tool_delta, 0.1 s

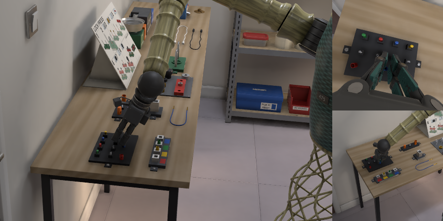R -110 916 1658, -42 91 8, 18 0 98, 12. Base. Camera 962, 2 44 90, 100 -5 0

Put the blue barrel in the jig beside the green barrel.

R503502486500500500496 B500500500
